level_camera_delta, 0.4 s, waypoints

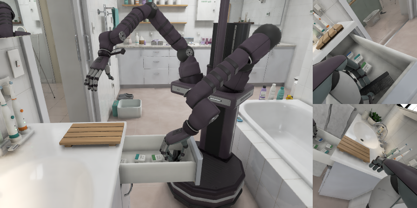R -267 310 974, 0 100 0, -27 0 -96, 114, tips 15 -48 120, 21 134 123, 4 134 123, -13 134 119, -31 134 100. L 81 524 678, 2 100 0, 98 -2 -20, 21, tips 15 -25 139, 20 -60 140, 4 -62 140, -13 -58 136, -28 -60 121. Camera 564, 0 39 92, 100 0 0

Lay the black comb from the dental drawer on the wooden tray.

R500500500t500499500i500500500m500501499r500500500l500500500 L481371500500500500486t500496500i501502500m500503499r500500500l500499499
